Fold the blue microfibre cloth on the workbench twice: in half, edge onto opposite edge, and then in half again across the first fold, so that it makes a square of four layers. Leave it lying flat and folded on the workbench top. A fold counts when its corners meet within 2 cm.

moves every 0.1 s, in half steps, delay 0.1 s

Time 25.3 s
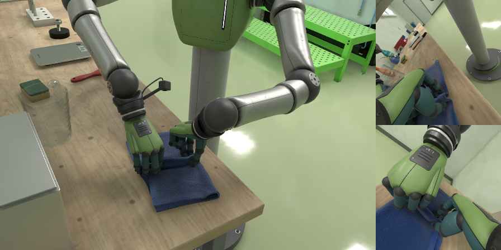C535 R485641415508600501551497414005t517531625i524551626m505551625r487547622l472549610e425565500 L505642428490599497550502413009t513479624i522454624m507456624r490460565l478461558e581604460

Lr500500497
Rm500492497 Li498508497r500500497l501499498
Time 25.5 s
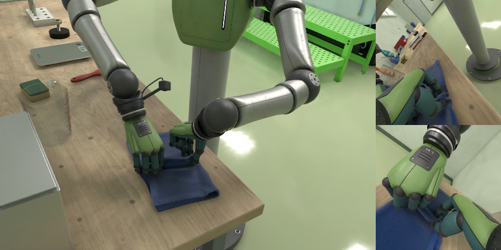C535 R485641415508600501550497414004t517531625i526550626m505551625r487547622l472549610e425565500 L505643428490599497550502413006t513477624i523455623m507455624r490460563l479461557e581604460

Lt504475494r500500497l501499498
Lt504474493r500500497l500500498
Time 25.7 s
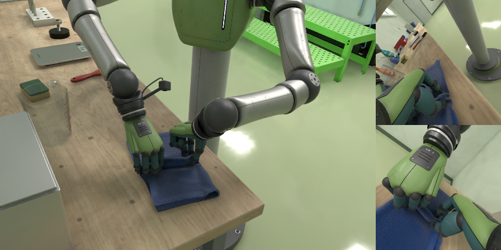C535 R485641415508600501550497414004t517531625i526549625m504550626r487547622l472549610e425565500 L505642428490599497550502413006t513476624i523456623m507455624r490460561l479460555e581604460

Ri494486494 Ll500500498
R498510502t501528490 L502510502r500499497l500500498
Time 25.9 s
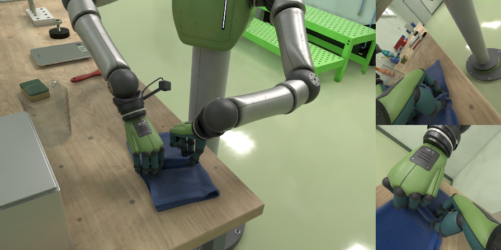C535 R485641415508600501550497414004t517531625i526549625m504550626r487547622l472549610e425565500 L505642428490599497550502413005t513476624i523456623m507455625r490460560l479460554e581604460

R498492502e498488500 L502490500l500499498
R498470500500500498500e496476501 L502468498
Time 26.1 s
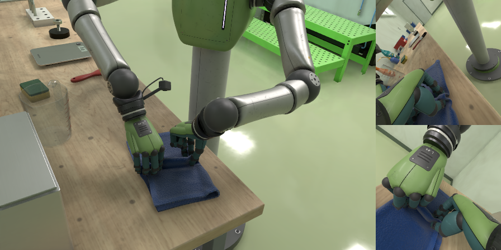C535 R485641415508600502550497414004t517530625i526549625m504550626r487547622l472549610e425565500 L505642428490599497550502413005t513476624i523456624m507455625r490459558l479460553e581604460

R503452492493500495500t500529490 L505450495496498497500i497508496r499499499l500499499
R508440485487500492500 L508440489492498497500l500499499
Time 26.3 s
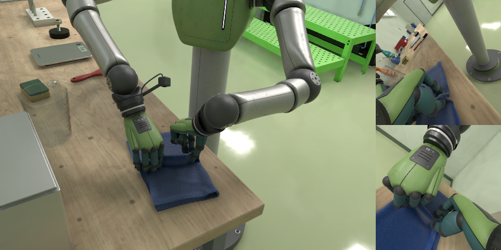C535 R485637414509600501550496414004t518531625i526549625m504550626r487547622l472549610e424562501 L505638428490599497550502413005t514475624i523456624m507455625r490459557l479459552e581603459

R514432476483500489500m501492496 L513436480491500495500r500499499
R519432466481500489500 L516434472489500492500r500499499
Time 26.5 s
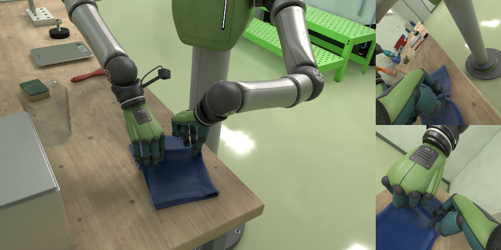C535 R486630412512599495550489414004t518531625i526549625m504550626r487547622l472549610e423560501 L507631426492599493551498414005t514475624i525456624m507454625r490458557l478458551e582600458

R522434459479500489500 L519436464489500492500e501452480
R527436453478500487500 L522438459489500494500e507440479
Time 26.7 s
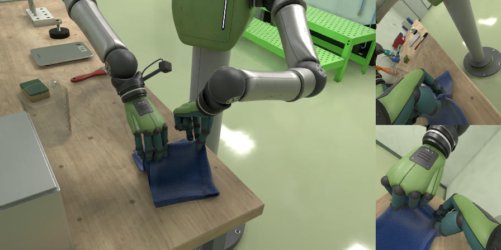C535 R489623408516598488549481415004t518531625i526549625m505551627r487547622l472549610e423558502 L509624422495599489550493414005t514475624i525456624m507454625r490458556l478458551e582596456

R532440448478500487500 L526444457489500494500e509438479
R532446446478500487500 L527448455489500492500e504446484
